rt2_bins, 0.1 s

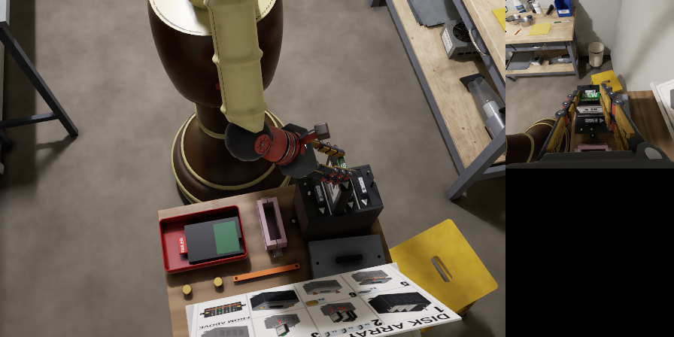R 564 211 335, -4 71 -71, 100 5 -1, 43. Base. Camera 978 -26 1260, -42 5 -90, 15 99 -2

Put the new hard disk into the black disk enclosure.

0 128 128 120 128 128 128 215 128 128 128
